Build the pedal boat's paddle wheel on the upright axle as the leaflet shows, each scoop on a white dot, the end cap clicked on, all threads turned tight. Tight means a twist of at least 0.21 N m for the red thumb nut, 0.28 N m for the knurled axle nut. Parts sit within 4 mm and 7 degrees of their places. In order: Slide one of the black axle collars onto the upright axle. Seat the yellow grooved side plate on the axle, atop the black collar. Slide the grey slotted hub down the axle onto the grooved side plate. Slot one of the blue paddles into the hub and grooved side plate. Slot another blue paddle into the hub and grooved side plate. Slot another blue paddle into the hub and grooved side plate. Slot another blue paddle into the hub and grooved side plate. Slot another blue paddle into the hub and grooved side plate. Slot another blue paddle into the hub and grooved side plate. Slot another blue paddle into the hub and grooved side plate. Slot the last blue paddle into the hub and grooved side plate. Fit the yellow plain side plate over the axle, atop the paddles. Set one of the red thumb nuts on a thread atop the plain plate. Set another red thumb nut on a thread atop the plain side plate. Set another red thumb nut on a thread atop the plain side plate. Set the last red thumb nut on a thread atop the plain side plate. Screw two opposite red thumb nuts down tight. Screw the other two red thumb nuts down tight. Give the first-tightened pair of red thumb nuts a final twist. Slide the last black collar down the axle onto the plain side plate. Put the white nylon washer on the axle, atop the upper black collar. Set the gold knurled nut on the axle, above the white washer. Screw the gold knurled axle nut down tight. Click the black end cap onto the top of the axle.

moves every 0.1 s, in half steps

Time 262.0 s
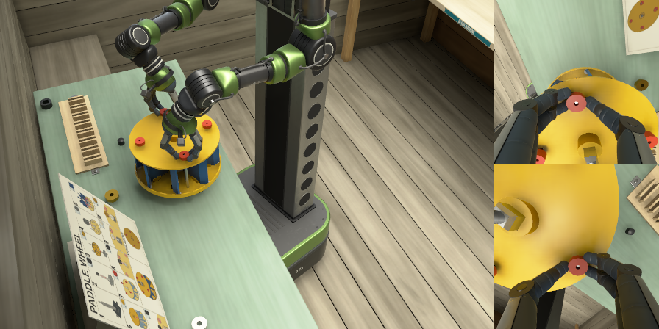C545 R435760561500600500411500546020t500481645i512518646m488518646e460708643 L453761515501600500400501505020t500520645i512484646m488482647e540707565

R500500500500638500500m500488496 L501498502501640502500t500488496i500507498m500510497
R500498500500642500500t500516494i500487496m500488496 L501498502501648502500t500487495i500507497m500511496
R501498502498644501500 L501498502501650502500t500486495i500508497m500512496
R501498502496632502500 L501498502503638501500t500485495i500508497
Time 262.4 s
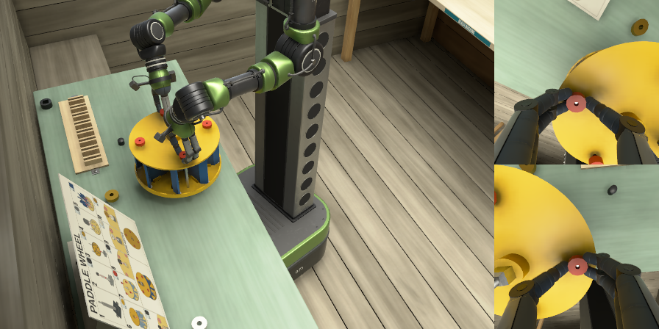C545 R434761561501600502471498596019t500481645i512518646m488517646e465707654 L453761515500600499436501577018t500519645i512485645m488483646e531708558

R501498502496610502500t500515494i500488496 L503498501503614501500t500485494i500508497
Rt500508497i500494498m500495498 L503496501t500492497i500504498m500506498
R501496502498510501500t500500501i500499500m500499500 L503496501502510499500t500501500i500501500m500500501
R503496501498452501500t500499500i500502500m500501500 L502496499501450497500t500502500i500499500m500498500
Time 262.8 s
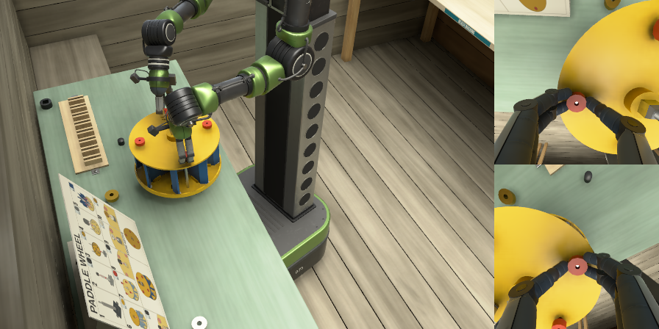C545 R434760561501600500503500600021t500480646i512519647m488518646e466706659 L452761515500600500465500594021t500521645i512485646m488482647e525707553

R503496501498406501500t500498500i500503500m500503500 L502496499499402498500t500502500i500497500m500497500
R503498501498376501500t500497500i500504500m500504500 L503496501500372500500t500503500i500496500m500496499
R503498501498360501500t500495500i500505500m500506500 L501496502500358500500t500504500i500492500m500495500
R502498499497356499500t500495500m500505500 L501498502501354502500t500505500i500492501
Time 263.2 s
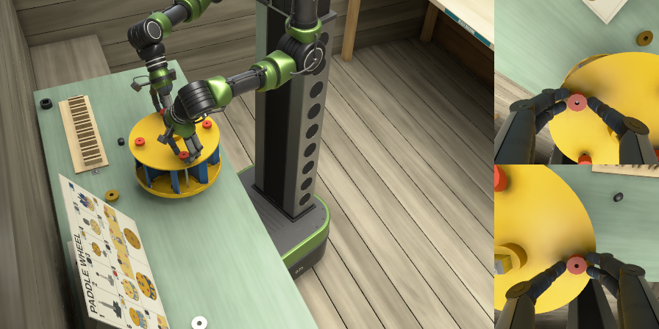C545 R434760562500600501448499586028t500476645i512522647m488521646e465707653 L453760515501600500418501558028t500524645i512481646m488478646e533707560

R502498499499358498500t500497500 L500500500499354503500t500502500i500495501m500497500
R500498500499370498500t500505500i500495500m500496500 L500500500499366503500t500496501i500503501m500505500
R501498502502390499500t500505500i500495500 L498498501497386504500t500490500m500505500
R501498502502430499500t500505500i500495500 L498498501497428504500t500496500i500505500m500505500
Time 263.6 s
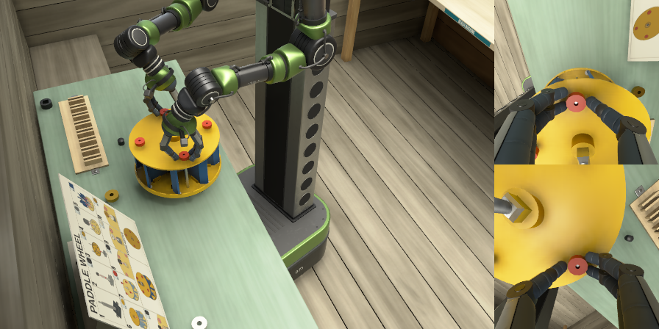C545 R434760561500600499404500527026t500477645i512521647m488521646e459708642 L453760514501600501401501484026t500523646i512479647m488479647e541707565

R501500502502486499500t500505500i500495500m500495500 L499500503496486502500t500495500i500505500m500505500
R501502502502542499500t500503499i500498499m500498499 L502500504498544501500t500496499i500504499m500505499
R501502502500588500500t500509497i500493498m500494498 L502500504500592500500t500490496i500507497m500508497
R501500502500618500500t500514494i500489496m500489496 L502500504500622500500t500493497i500504498m500506498
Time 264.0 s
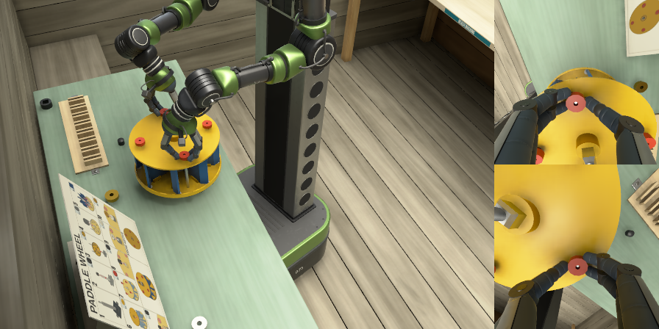C545 R434761561500600500409500542020t500481645i512518646m488519646e460708643 L453761515501600500400501501019t500519645i512484646m488481647e541707565

R501500502500636500500t500516493i500489496m500488496 L501500502501638502500
R501498502500642500500t500516494i500489496m500487496 L501498502501646502500t500491497i500504499m500507498
R501498502498646501500 L501498502501648502500t500489496i500505498m500509497
R501498502498636501500 L501498502501642502500t500487495i500507498m500510497
